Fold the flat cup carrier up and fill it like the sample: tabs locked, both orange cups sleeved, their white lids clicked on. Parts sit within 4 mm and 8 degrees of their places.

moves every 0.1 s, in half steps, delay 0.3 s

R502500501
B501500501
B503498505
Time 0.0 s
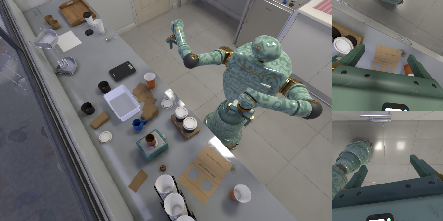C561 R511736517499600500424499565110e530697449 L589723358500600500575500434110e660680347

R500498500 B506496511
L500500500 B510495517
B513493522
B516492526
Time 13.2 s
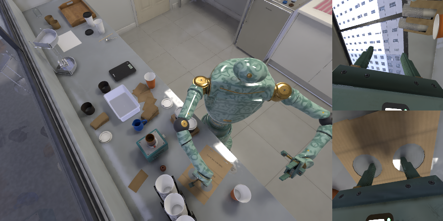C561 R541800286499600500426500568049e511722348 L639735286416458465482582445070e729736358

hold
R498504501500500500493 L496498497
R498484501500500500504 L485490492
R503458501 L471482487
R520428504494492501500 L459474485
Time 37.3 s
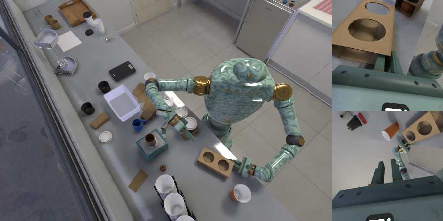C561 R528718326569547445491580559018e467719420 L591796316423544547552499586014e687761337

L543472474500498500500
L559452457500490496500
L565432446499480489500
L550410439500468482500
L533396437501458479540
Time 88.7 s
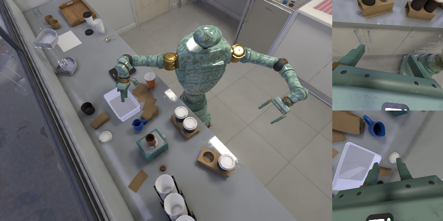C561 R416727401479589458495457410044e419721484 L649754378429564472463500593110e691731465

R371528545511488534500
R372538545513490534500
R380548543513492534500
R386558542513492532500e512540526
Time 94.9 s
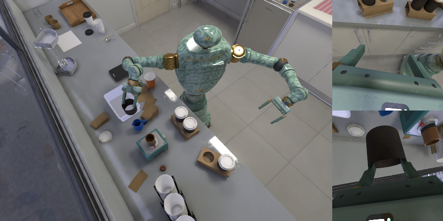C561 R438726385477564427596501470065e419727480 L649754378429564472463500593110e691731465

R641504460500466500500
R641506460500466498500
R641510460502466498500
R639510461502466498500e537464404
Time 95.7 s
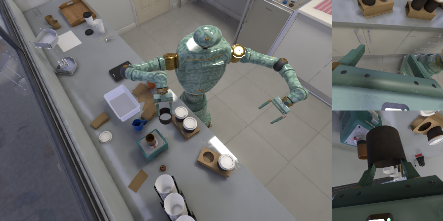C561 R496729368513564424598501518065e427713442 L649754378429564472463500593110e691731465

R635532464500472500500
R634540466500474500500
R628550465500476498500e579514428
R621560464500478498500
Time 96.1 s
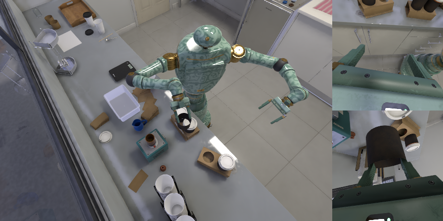C561 R521733361527564428593501536065e437711427 L649755378429564472463500593110e691731465

R610568461500480498500
R597572455500482498500
R571568457500486498500
R541558463500490500500
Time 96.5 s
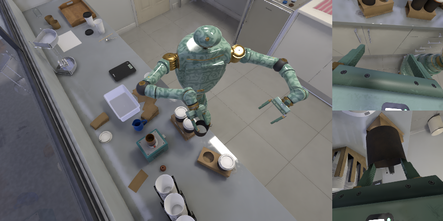C561 R548744353538564434586501551065e454713410 L649755378429564472463500593110e691731465

R517538474500494500500
R504518489
hold
hold
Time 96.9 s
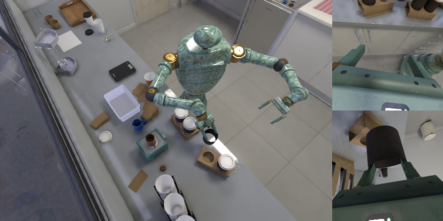C561 R561757344544565438581501558065e467722403 L649755378429564472463500593110e691731465

R500500500
R500504488
R497510468
R496516452500498498500
R496520440
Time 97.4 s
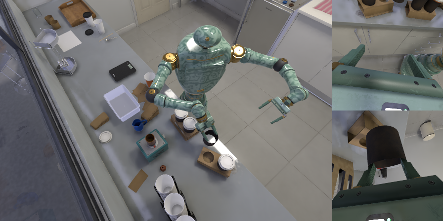C561 R561758343545565438581501559065e468723403 L649754378429564472463500593110e691731465

R492522434
R492522434
R493522438
R495524448
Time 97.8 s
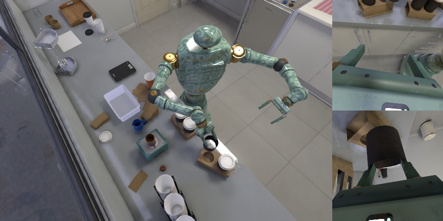C561 R560762332546564438580500560065e472726401 L649755378429564472463500593110e691731465

R497526466
R499528484
R499524496
R498512500
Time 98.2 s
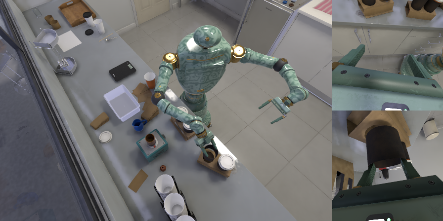C561 R559767319546564439580500560065e478730400 L649755378429564472463500593110e691731465

hold
hold
R498506500502500500490
R498506500502500500490
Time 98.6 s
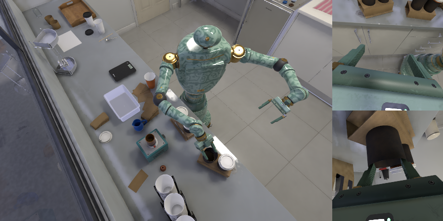C561 R559770318546564438580500560064e479731400 L649754379429564472463500593110e691731465

R498504500502500500490
R500498502500500500494
hold
hold
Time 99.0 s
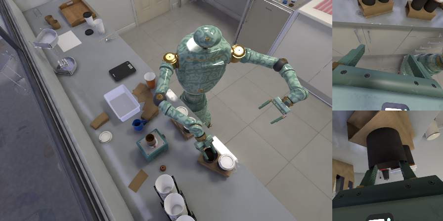C561 R559771318546564438580500560055e479732400 L649755378429564472463500593110e691731465

R498494502
R495474507
R489450515
R483430536
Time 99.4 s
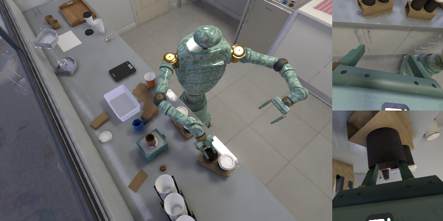C561 R559771318546564438580500560049e479731400 L649755378429564472463500593110e691731465

R475422556500500500540
R469418576500500500540
R465422587500500500540e429452531
R463432589502500500528e434454534
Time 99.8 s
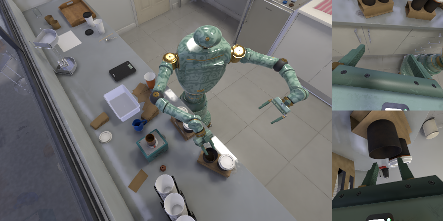C561 R556758325546564438580500560050e471725402 L649755378429564472463500593110e691731465

R469442584502500500500
R475456568
R483470546
R491484524
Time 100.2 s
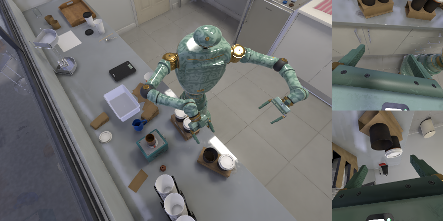C561 R548743344546563438581500559109e457716408 L649754378429564472463500593110e691731465

hold
hold
hold
B500500497
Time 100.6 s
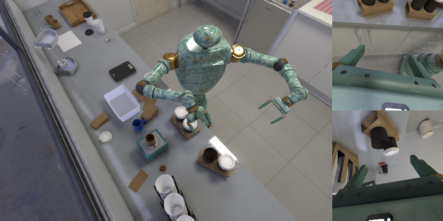C561 R546739350546564438581500559109e454713411 L649755378429564472463500593110e691731465

B498498487
B496496472
B494493458
B492492446
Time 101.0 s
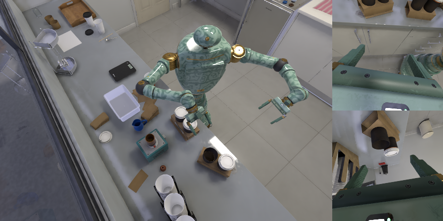C561 R545739350545564438581500559109e453713411 L648755378428564472464500593110e691731465

B490491437
B489490430
B489489427
B489489427
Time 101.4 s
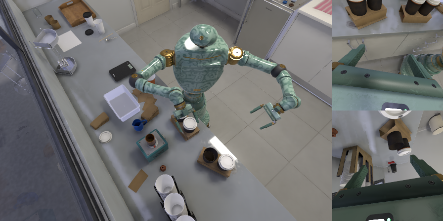C561 R517740356535564432589500545109e437713432 L624755367425564484480500598110e680731446

B489490430
B490491436
B492492444
B494493456
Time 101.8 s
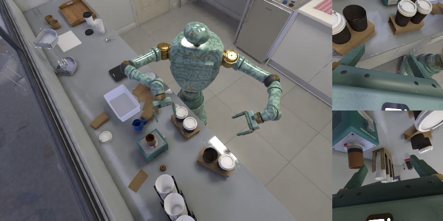C561 R483740372520564426597499525109e420713464 L589755360423564501501500600110e661731425

B496495469
B498498484
hold
hold
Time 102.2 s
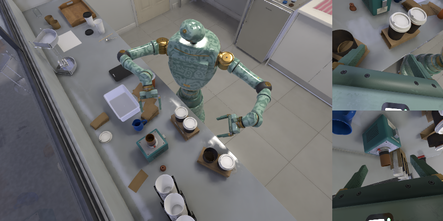C561 R463740386509564424599499512109e414713485 L566754360424564511515500599110e646731414

hold
hold
hold
R501498501
